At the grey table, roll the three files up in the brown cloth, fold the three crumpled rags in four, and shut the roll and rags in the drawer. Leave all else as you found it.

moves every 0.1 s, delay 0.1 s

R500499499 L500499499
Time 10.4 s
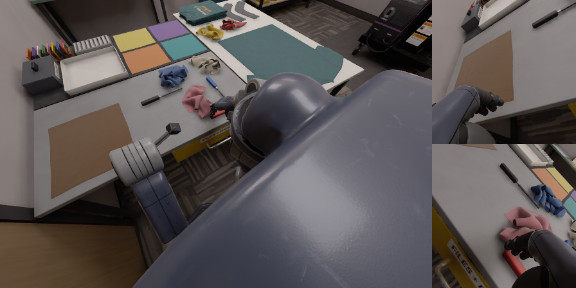C561 R506629353500600500421500561096t515488623i521606624m504606625r487607622l472604602e526632287 L443613297500600500579500439096t515512623i521394624m504394625r487393622l472396602e487618232 E447560

E510496
E535486
E568472
L500500498 E597461
E611455
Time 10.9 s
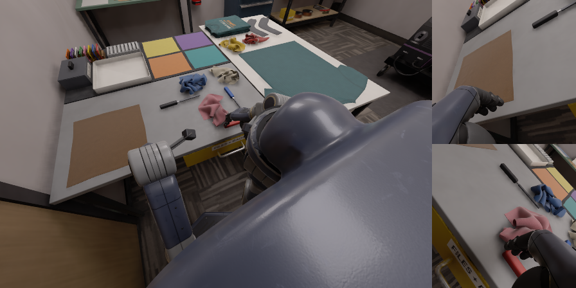C556 R527630348500600500433500574096t515488623i521606624m504606625r487607622l472604602e535633280 L455615305500600500567500426096t515512623i521394624m504394625r487393622l472396602e486619233 E458556

E606457
E583467
hold
hold
hold
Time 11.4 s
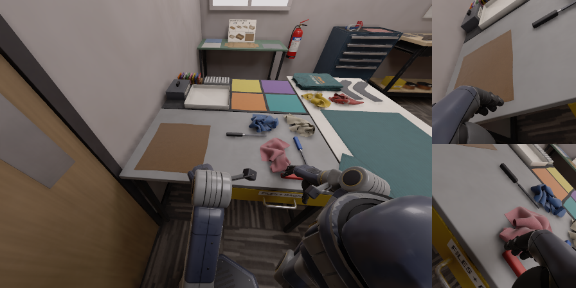C546 R575633321500600500473500596096t515488623i521606624m504606625r487607622l472604602e552637256 L492618314500600500527500404096t515512623i521394624m504394625r487393622l472396602e487622236 E484545

hold
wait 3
L500499499
R499495499e499495500 L500495499e500495500
R499488499e499488500 L499488499e500488500
R500481499e500482500 L499481499e500482500
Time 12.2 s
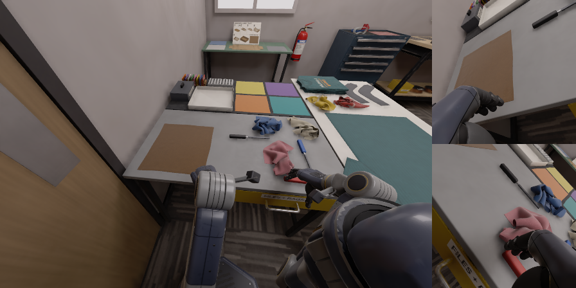C545 R576633319500600500475500597096t515488623i521606624m504606625r487607622l472604602e552637255 L493618314500600500525500403096t515512623i521394624m504394625r487393622l472396602e487622236 E485545

R500476498e503479501 L499476499e502478501
R499473499e506479502 L499474499e503477502
R499476499e504480501 L499477499e502479501
R500479499e501480500 L500479499e500480500
R499480499e499480499 L500480498e499480500
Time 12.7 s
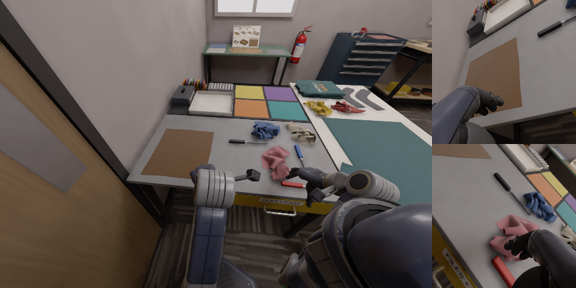C545 R576632319500600500475500597096t515488623i521606624m504606625r487607622l472604602e554636256 L493616314500600500525500403096t515512623i521394624m504394625r487393622l472396602e488621237 E485545

R499479499e500480500 L499479498e500480500
R499479499e500480500 L499480499e500480500
R500479499e500480500 L500480499e500480500
R500479499e500480500 L500480499e500480500
R499480499e499480500 L499479499e500480500
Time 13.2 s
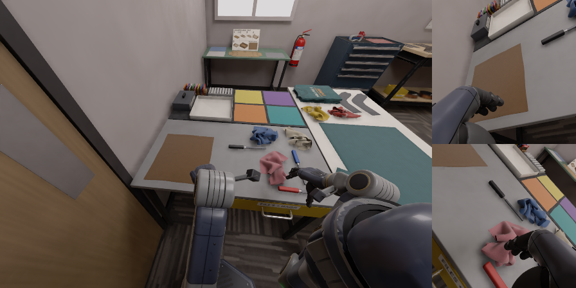C545 R576632319500600500475500597096t515488623i521606624m504606625r487607622l472604602e554636256 L493616314500600500525500403096t515512623i521394624m504394625r487393622l472396602e488621237 E485545

R499482499e497480499 L499481499e499481499
R499486499e493481497 L499487499e496484497
Re494489498 L499494498
hold
hold
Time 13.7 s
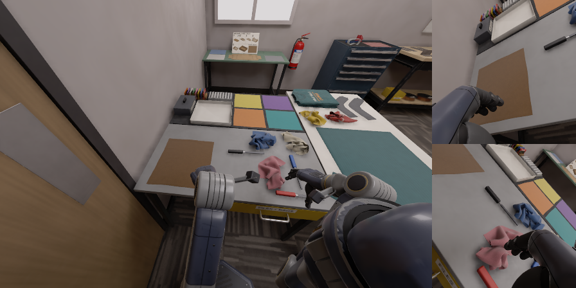C545 R576634320500600500475500597096t515488623i521606624m504606625r487607622l472604602e552637255 L493618314500600500525500403096t515512623i521394624m504394625r487393622l472396602e487622236 E485545

R500498499
hold
L499499499
B502496496
B507486487
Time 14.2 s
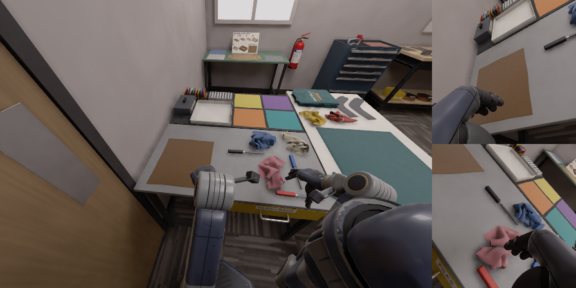C545 R576634319500600500475500597096t515488623i521606624m504606625r487607622l472604602e552637255 L493618314500600500525500403096t515512623i521394624m504394625r487393622l472396602e487622236 E485545

B513475477
B519465469
B523456461
B525449455
B527446451
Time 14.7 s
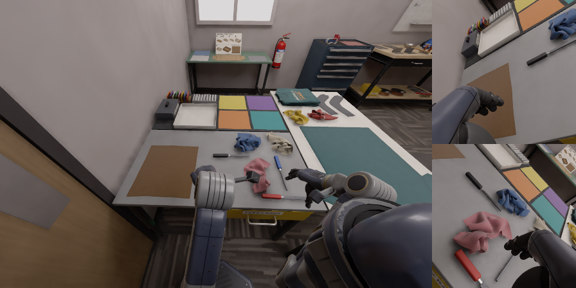C545 R577633320500600500475500597096t515488623i521606624m504606625r487607622l472604602e553637256 L493618314500600500525500403096t515512623i521394624m504394625r487393622l472396602e488622236 E485545

B527445450
B526446451
B525449455
B523455460
B518464467
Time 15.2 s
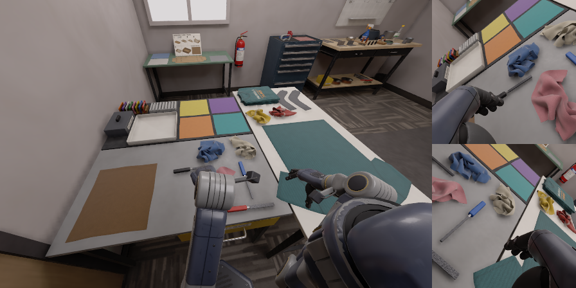C545 R576634319500600500475500597096t515488623i521606624m504606625r487607622l472604602e552637255 L493618313500600500525500403096t515512623i521394624m504394625r487393622l472396602e487622235 E485545

B513474475
B508484485
hold
hold
hold
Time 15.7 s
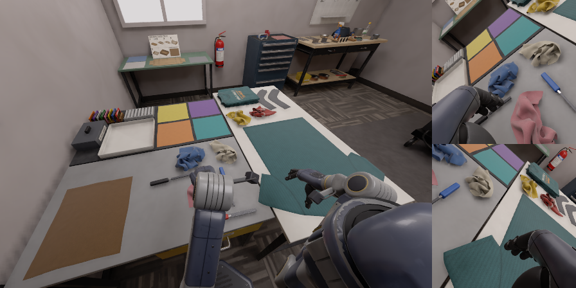C545 R575634319500600500475500597096t515488623i521606624m504606625r487607622l472604602e550637254 L492618313500600500525500403096t515512623i521394624m504394625r487393622l472396602e486622235 E485545

hold
hold
hold
hold
hold
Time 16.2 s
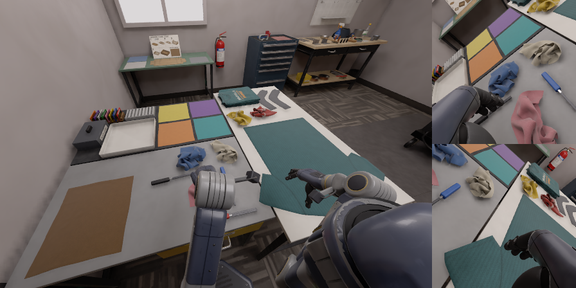C545 R576634319500600500475500597096t515488623i521606624m504606625r487607622l472604602e552637255 L493618314500600499525500403096t515512623i521394624m504394625r487393622l472396602e487622236 E485545

hold
hold
R498500501500498500500t500505501i500495501m500494500r500494500l500496502 L500501499t500495501i500505501m500506500r500506500l500504502
R495501503500496500500t500512501i500488501m500488500r500488500l500491505 L501502499t500489501i500512501m500512500r500512500l500509505
R490502505500494500500t500512501i500486501m500488500r500488500l500493504 L502504498t500488501i500514501m500512500r500512500l500507504
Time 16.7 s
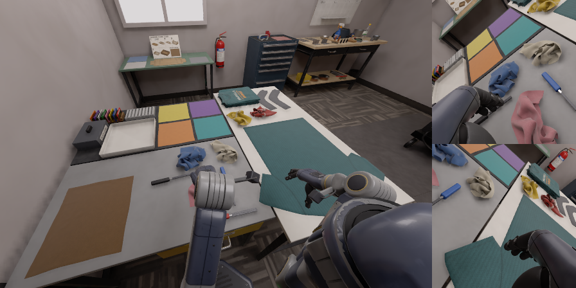C545 R576634320500600500474500596096t515489623i521604625m504605625r488605622l472603603e552637255 L493618314500600500525500403096t515511623i521396625m504395625r488395622l472397603e487622236 E485545

R485503507500491500500t500512500i500489500m500488500r500488500l501494503 L503506498t500487500i500511500m500512500r500512500l501506503
R482504510501488500500t500512500i500489500m500488500r500488500l501490503 L503508498t500488500i500511500m500512500r500512500l501510503
R480505512501487500500t500512500i500489500m500488500r500488500l500489502 L504509498t500488500i500511500m500512500r500512500l500511502
R479505512500487500500t500512500i500489500m500488500r500489500l500489501 L504510498500501500500t500489500i500511500m500512500r500511500l500511501
R479505512500486500500i500497500m500498500r500495500 L504510498t500491500i500503500m500502500r500505500
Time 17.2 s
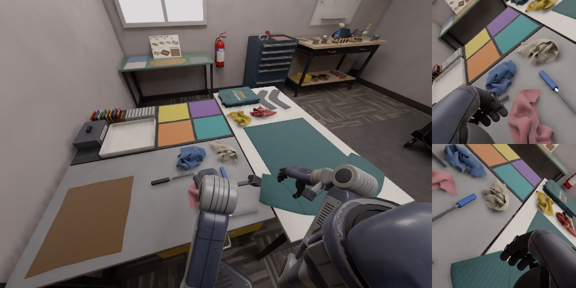C545 R568636325500600500456500590059t515510624i521583626m504584625r488584622l473587609e554636256 L495622313500600500525500403059t515490624i521417626m504416625r488416622l473413609e485624234 E485545

R480505512500486500500t500500499i500497500m500498500r500498500 L504510498t499500500i500503500m500502500r500502500
R479505512501486500500t500502500i500496500m500498500r500498500l500497500 L504509498t500499500i500503500m500502500r500502500l500503500
R479505511501487500500t501515498i500489499m500493499 L504509497t501486498i500510499m500507499
R480506511500487500500t500504500i500497500m500499500 L504510497t500498500i500501500m500502500
R480505512500486500500t500497500i500503500m500501500 L504510498e489506501
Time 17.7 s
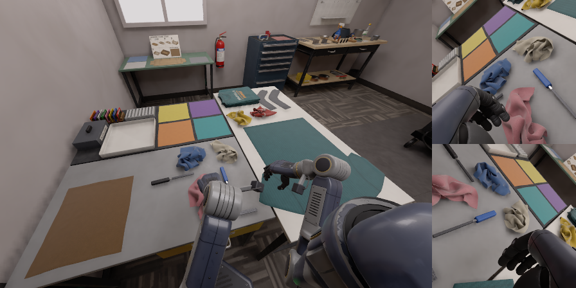C545 R557639332500600499434501575039t515520624i521573625m504576625r488577622l473579609e558636259 L498628313500600500524500403040t515480624i521426625m504424625r488423622l473421609e481626232 E485545

R479505512501486500500m500501500 L504509498500501500500e488506503
R479505512501487501500 L504509498e490505502
R479505512500487501500 L505510498e491505501
R480505512500486500500 L504510498e491505501
R480505512501486500500 L504509498e491504501
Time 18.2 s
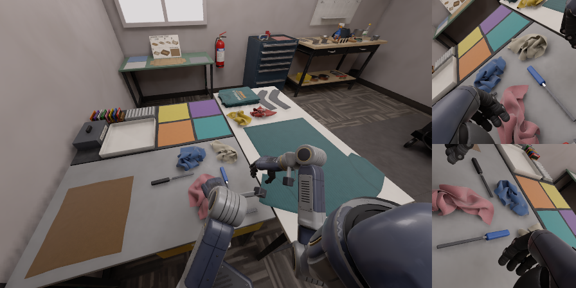C545 R546643340500600499417500555043t515518624i521576626m504576625r488577622l472579609e565634266 L500634312500600500524500403043t515482624i521425626m504424625r488423622l472421609e476629232 E485545

R479505512501487500500 L504509498e492504501
R479505512501487500500 L504510498e492504500
R479505512500486500500 L504510498500501499500e492504500
R480505512500486500500 L505509498e492503501
R480505512501487501500 L504510498
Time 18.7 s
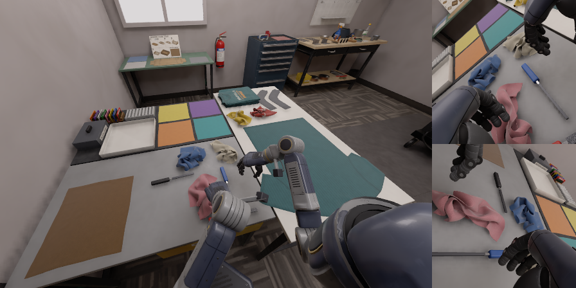C545 R534646347501600499405501531044t515517624i521576626m504576625r488577622l472579609e570629276 L503639312500600500523500403043t515482624i521424626m504424625r488423622l472421609e471631233 E485545

R479505512501487501500 L504510498
R479505512501486500500 L504509497
R480505511500486500500 L504509498
R480505512500487500500 L504509498501501500500
R480506512501487500500 L504510498
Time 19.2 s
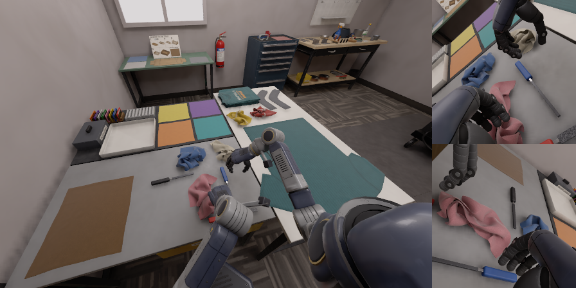C545 R523650355500600499400500505044t515517624i521576626m504576625r488577622l472579609e571624289 L506645311500600499523499403043t515482624i521424626m504424625r488423622l472421609e468633232 E485545

R481509510501487500500 L504514498e492503503
R483513509500489500500 L503518498e490504503
R486518508500491501500 L501524498e489503499
R488523505501493501500 L501528499
R491524503501495500500 L500528499
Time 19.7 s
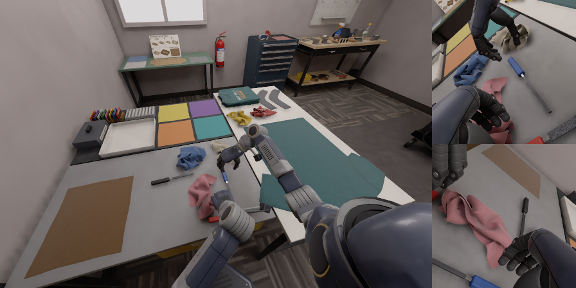C545 R514656361500600499402500482044t515517624i521576626m504576625r488577622l472579609e567618300 L508654311500600500522500402043t515482624i521424626m504424625r488423622l472421609e463634232 E485545

R493522502501496500500 L499526498
R495515502501497500500 L499519498
R497509500500498500500 L499511499
R498504499 L500505499
L500501499
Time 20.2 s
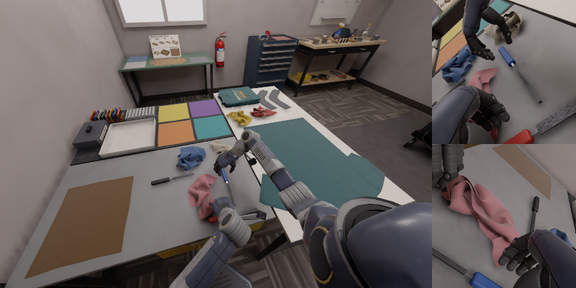C545 R511667363500600500403500475044t515517624i521576626m504576625r488577622l472579609e564617303 L508667310500600500522500402043t515482624i521424626m504424625r488423622l472421609e459635231 E485545

hold
R500499499
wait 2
L499499499
R499498498 L499498498
hold
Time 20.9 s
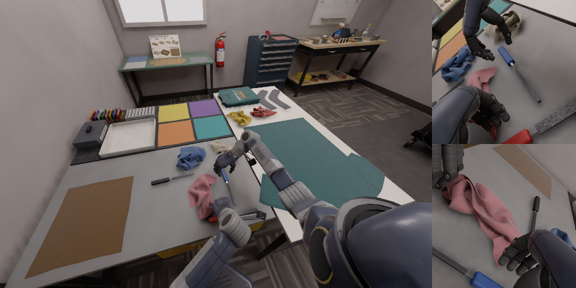C545 R511667363500600500403500475044t515517624i521576626m504576625r488577622l472579609e563617303 L508667311500600500522500402043t515482624i521424626m504424625r488423622l472421609e459635231 E485545

hold
hold
R499500499 L499501499
R500503499e502498502 L499503499
R500504499 L499505499
R500504499 L500505499
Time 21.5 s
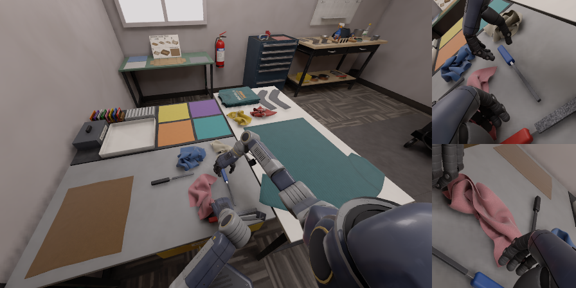C545 R511668363500600500403500475044t515517624i521576626m504576625r488577622l472579609e564617303 L508668310500600500522500402043t515482624i521424626m504424625r488423622l472421609e458635231 E485545

R499505498 L500505499
R499505498 L499505499
R499505499 L499505499
R500505499 L499505499
R500504498 L499505499
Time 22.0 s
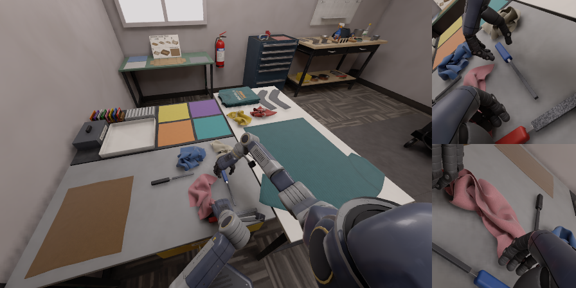C545 R511671362500600500403500475044t515517624i521576626m504576625r488577622l472579609e563618302 L508671310500600500522500402043t515482624i521424626m504424625r488423622l472421609e458636230 E485545

R500504498 L500505499
R500505499 L500505499
R499505499 L499505500
R499504499 L499505500500500500500
R500504499 L500505499
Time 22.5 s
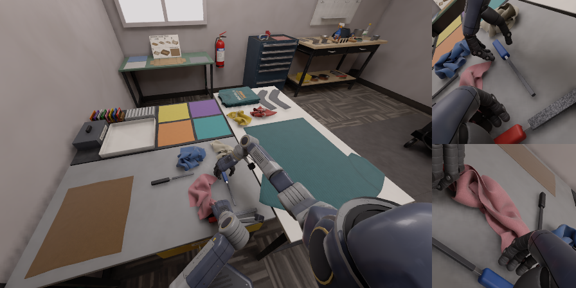C545 R511674362500600500403500475044t515517624i521576626m504576625r488577622l472579609e563618302 L508674311500600500522500402043t515482624i521424626m504424625r488423622l472421609e457636230 E485545

R500504499 L500505499
R500505499 L500505499
R499505499 L499505499
R499504499 L499505499
R499504499 L500505499i500499500
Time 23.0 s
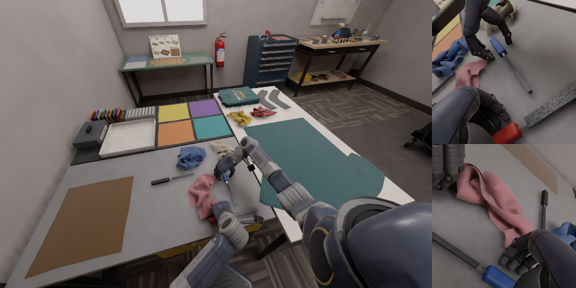C545 R511677362500600500403500475043t515517624i521575625m504576625r488577622l472579609e562618302 L508677311500600500522500402043t515482624i521425626m504424625r488423622l472421609e456636230 E485545

R499499499i500501500 L499499499
R500499499 L499499499t501500500
hold
hold
hold
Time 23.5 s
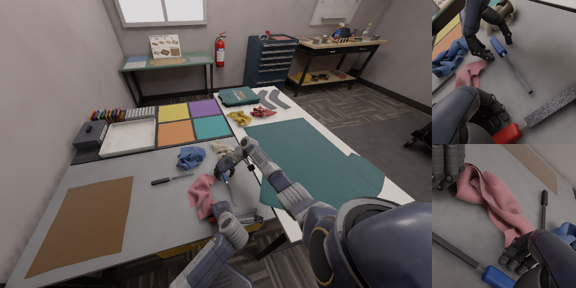C545 R511677362500600500403500475044t515517624i521576625m504576625r488577622l472579609e562618302 L508677311500600500522500402043t515482624i521424626m504424625r488423622l473421609e457636230 E485545

hold
R499498499t500506500i500494500m500495500r500494500l500494500 L500499499t500494500i500507500m500506500r500506500l500506500
R499497499501500499500t500512500i500488500m500489500r500488500l500488500 L500498499t500488500i500513500m500512500r500512500l500512500
Ri500488500m500489500r500488500l500488500 Lt500488500i500513500m500512500r500512500l500512500
Rt500510500i500488500m500488500r500489500l500489500 Lt500489500i500507500m500511500r500512500l500511500
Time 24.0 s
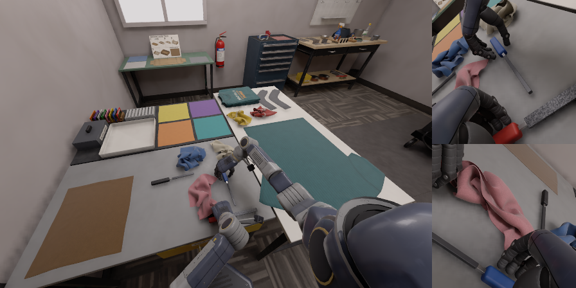C545 R511676362501600501403501475028t515525624i521568625m504568625r488568622l472570609e562618302 L508677311500600500522500402026t515474625i521433626m504433626r488432622l472430609e457636230 E485545

Rt500508500i500495500m500495500r500494500l500495500 Lt500496500i500501500m500506500r500505500l500505500
Rt500497500i500499500m500495500r500496500l500496500 Lt500496499i500505499m500502499l500506500
Rt501512496i500493497m500497498r500497499l500496500 Lt502482493i500512496m500504497r500504499
Rt502526490i499485495m500494497r500496498 Lt503470487i499517494m500508496r500505498
Rt503534485i499482493m500493496r500496498 Lr501505498
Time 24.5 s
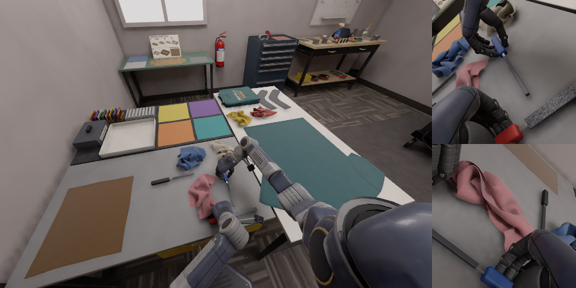C545 R511676362501600501403501475017t516529624i521561625m504561625r487560622l472560609e562618302 L508677311500600500522500402016t516469624i521438626m504438625r487439622l472441609e457636230 E485545

Rt503534485i499481493 Lt502470487i499519493m501509496r501505498l500502500
Ri499479491m501491496r501496499l500498500
Ri499479492 Lt501472489m501509497r500504499
Rt502530487i499480492m501491497 Lt501474489i499518493m500508497
Rt502528488i499481493m500492497 Lt500475490i499517494
Rt501527489i498482493 Lt500477491i499516494m500507497
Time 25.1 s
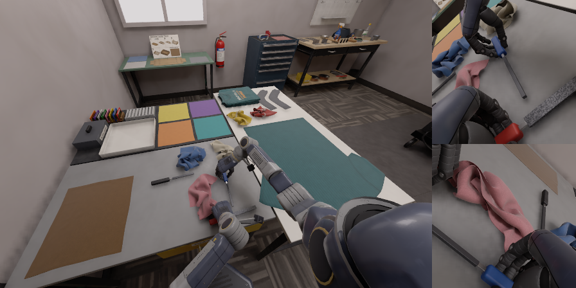C545 R511676362501600501403501475015t516531624i522561626m504561625r488560622l472557609e562619302 L508676311500600500522500402015t517468624i521438626m504439625r487440622l472443609e457636230 E485545

Rt501525491i498483494m500493497 Lt500478492i499515495
Rt500524491i498484494r500497499 Lt499479493m500506498
Rt500523492 Lt499480493i499514495
Rt500522492m501494497
Ri500485495m501494498 Lt499480493i499513496m501505498
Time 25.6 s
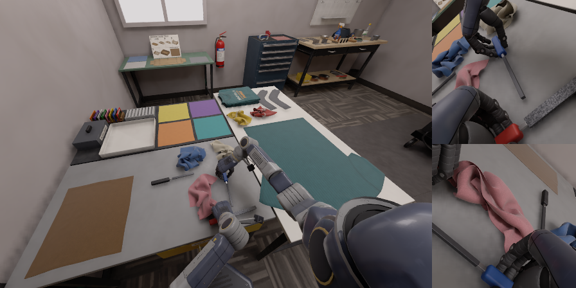C545 R511676362501600501403501475015t516531624i520561626m504561625r487560622l472557609e562619302 L508676311500600500522500402016t516469624i521438626m504439625r487440622l472443609e457636230 E485545

R500498499 L500499499
R500495499t500523492 L500496499
R500490499 L500492499
R500481499 L499486499
R500473498t500522493 L499480499
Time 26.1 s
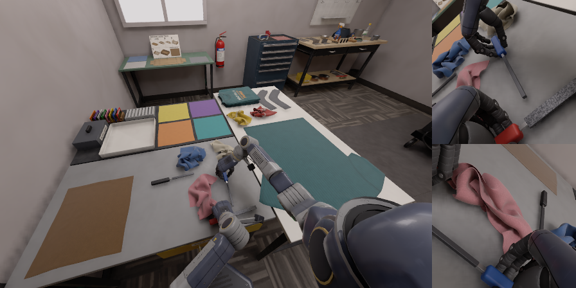C545 R511674362501600501403501475016t516531624i521561626m504561625r487560622l472557609e563618302 L508675311500600500522500402016t516469624i521438626m504439625r487440622l472443609e457636230 E485545

R499468498 L499475499t499481493
R499466498499501500500 L497473499500500501500
R500470497499503501500t499521493i499487496m500495498 L493477499
R500477495500506501500t499520493 L489482498t499479493
R500485492500509500500 L483488497
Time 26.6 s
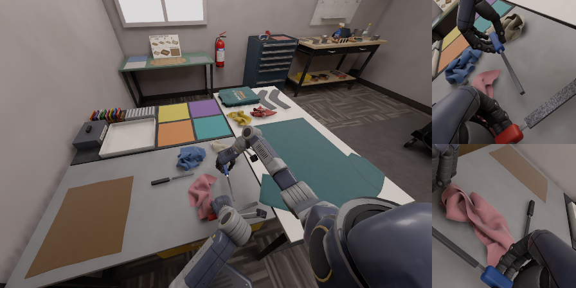C545 R511658362500600500403500477016t516530624i521561626m504561625r487560622l472557609e565617302 L507663311499600500522500402016t516470624i521439626m504439625r487440622l472443609e459635231 E485545

R500491490500512500500t499519494 L478493496
R499494490500513500500t499518494i500488496 L475496496
R500496490500513500500e504510484 L474497496
R500497489500514500500m500496498e503510482 L475498496500499500500
R500497489499514500500 L475498496
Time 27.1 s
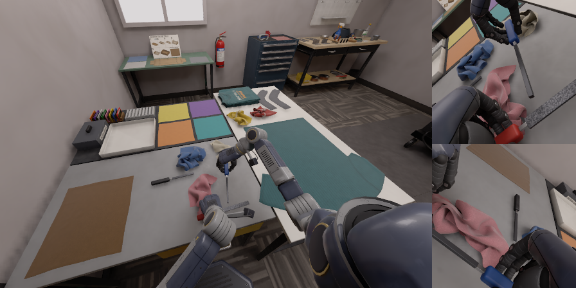C545 R511653357500600500400500499016t516530624i522561626m504561625r487560622l472557609e567622294 L495659309499600500522500402016t516470624i521439626m504439625r487440622l472443609e451637229 E485545

R500497489499514500500 L474498496
R500497489500514500500 L474498496
R500497488501514500500t500520493i499488495m500495498 L475498496
R500497489500514499500 L474498496
R500497489500513499500 L474497496500499500500
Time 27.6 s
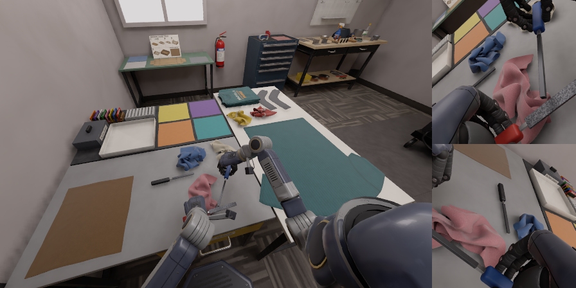C545 R511652352499600500404499526016t515530624i522561626m504561625r487560622l472557609e566629282 L481658308499600500523500403016t516470624i521439626m504439625r487440622l472443609e441637226 E485545

R500497489500513500500t500522492i499487495 L475497496t498479493i499514495
R500497489500514500500t500523492i499486495m500494498 L475498496
R500497489500514500500t500523491i499485495 L474498496
R500497489500514500500m501494497 L474498496e481496492
R501497489500514500500 L475498495
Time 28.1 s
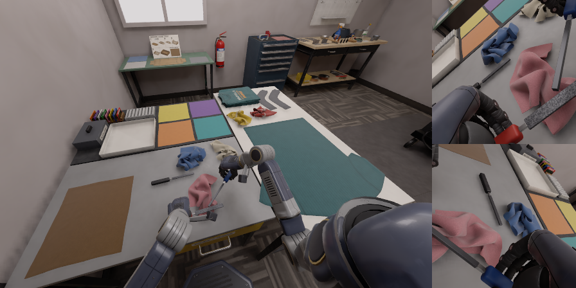C545 R512651346500600500414500551016t516530624i522561626m504561625r487560622l472557609e560634271 L467657306500600500523500403016t515470624i520439626m504439625r487440622l472443609e431636221 E485545

R501497489500513499500 L475497496
R500497489500513499500 L474497496500499500500
R500497489500514500500 L475498496
R501497489500514500500 L475498496
R501497489500514500500 L475498496
